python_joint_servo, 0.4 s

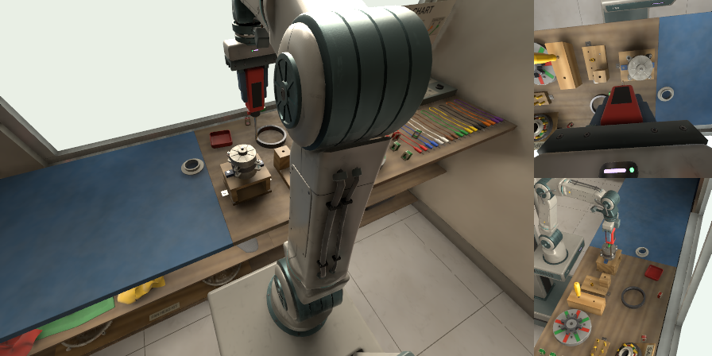R joints 4 4 -3 85 0 92 -8, 467 -55 314, -2 -1 -100, 0 100 -1, 42. Torso joints 368. Camera -6 119 576, 59 -26 -76, -41 -91 0
arm.servo_j([0.077, 0.074, -0.056, 1.485, -0.006, 1.603, -0.135])
arm.gripper.move(0.042)
torso.move(0.368)

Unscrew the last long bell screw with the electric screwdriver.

arm.servo_j([0.213, 0.121, -0.155, 1.498, 0.003, 1.543, -0.369])
arm.gripper.move(0.032)
